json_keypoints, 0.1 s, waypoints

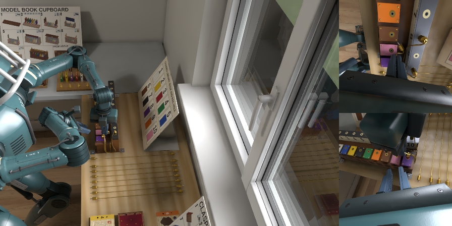R 308 195 121, 58 40 -71, 56 -83 -1, 17. L 386 214 94, 1 -1 -100, 100 0 1, 1. Base. Camera 576 -943 1349, 5 72 -69, 100 1 8
{"right": {"points": [238.8, 146.9, 205.9, 297.9, 210.4, 120.9, 318.7, 179.6, 120.5]}, "left": {"points": [385.1, 214.9, 213.6, 396.7, 214.1, 93.7, 375.3, 214.2, 93.6]}, "base": [0.0, 0.0, 0.000]}

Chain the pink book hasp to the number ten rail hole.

{"right": {"points": [239.7, 147.1, 206.6, 298.0, 210.3, 120.9, 318.8, 179.5, 120.4]}, "left": {"points": [389.0, 238.9, 242.4, 393.6, 218.8, 123.7, 373.6, 221.0, 124.3]}, "base": [0.0, -0.1, 0.000]}
